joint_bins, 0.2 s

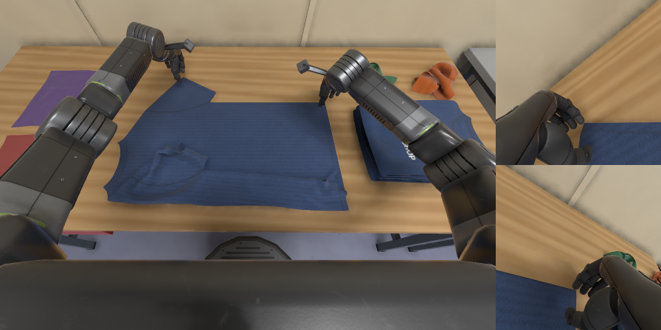R joints 54 36 -56 86 27 -76 60, 599 -248 853, 2 0 -100, 95 -32 2, 29, tips 15 26 124, 21 70 125, 4 70 125, -12 71 122, -28 73 109. L joints 67 18 -50 40 41 -52 16, 723 246 851, 3 0 -100, -100 1 -3, 33, tips 15 -22 124, 21 -71 125, 4 -71 125, -12 -71 122, -27 -73 109. Torso joints 302. Base. Head 0 60. Camera 76 0 1374, 46 0 -89, 0 -100 0

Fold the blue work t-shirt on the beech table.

123 126 127 122 124 136 129 85 128 121 129 128 130 129 128 130 128 128 128 128 128 128 128 128 122 129 111 130 138 121 89 128 128 128 128 128 128 128 128 128 128 128 128 128 128 128 128 128 128 128 128 128
